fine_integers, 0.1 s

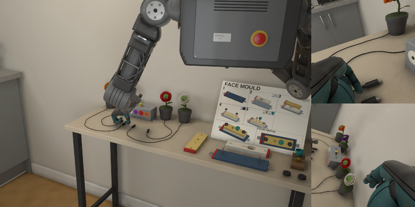R 391 -1 384, 0 0 -100, 81 59 0, 96, tips 15 -12 123, 21 106 124, 4 106 125, -13 107 122. L 483 470 11, 32 -12 -94, -35 -94 0, 10, tips 18 -29 107, 17 -65 108, 6 -44 74, -10 -40 66. Camera -984 141 661, 94 10 -33, 11 -99 2
39138,-103,38353,-14229,-27985,70,9600,1494,-1204,12306,2111,10566,12424,395,10633,12532,-1255,10669,12162,48336,47011,1103,29834,-5393,5230,1047,1788,-2885,10670,1749,-6511,10752,610,-4355,7405,-994,-4012,6610

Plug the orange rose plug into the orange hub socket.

39136,-110,38343,-14242,-27973,66,9600,1492,-1200,12307,2113,10562,12425,393,10631,12533,-1256,10666,12164,48553,46954,-97,29845,-5398,5236,1064,1790,-2877,10671,1734,-6521,10755,606,-4361,7402,-995,-4007,6613
